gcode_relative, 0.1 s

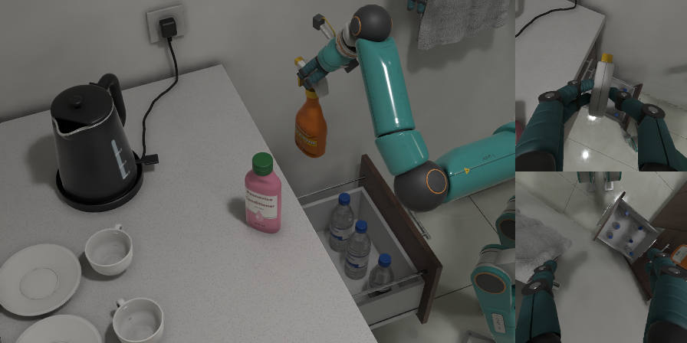R 440 -6 936, 0 0 -100, 0 100 0, 126, tips 0 -75 146, 12 74 147, -12 74 147. L 541 335 897, 53 -16 -83, -28 -96 0, 18, tips 0 17 144, 12 -17 146, -12 -20 146. Camera 3 1401 1920, 36 -56 -74, -85 -52 -2

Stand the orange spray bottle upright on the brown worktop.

T2 G91 G1 X2.8 Y11.8 Z19.0 A0.0 B0.0 C1.1 S3.8
